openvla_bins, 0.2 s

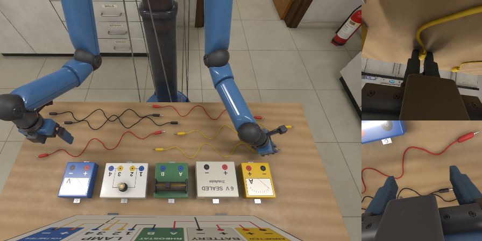R -471 72 710, 0 48 88, -100 -1 0, 94. L 394 121 801, 68 35 64, 0 -88 48, 12. Base. Camera 1577, 0 -48 -88

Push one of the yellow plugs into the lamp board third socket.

128 128 128 128 128 128 255 128 128 128 128 128 128 1 128 128 128
